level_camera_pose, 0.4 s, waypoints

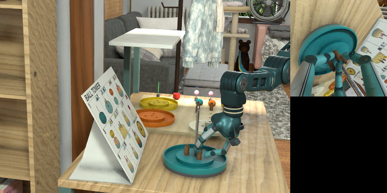R 200 517 1254, -56 81 20, -76 -59 26, 26, tips 0 -21 152, 19 11 152, -19 11 153. Base. Camera 585, 1 27 96, 100 -3 0
R550629563444581520424441526026t500500500i500500500m500500500 B500500500

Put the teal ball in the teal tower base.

R550623564444581520424441527026
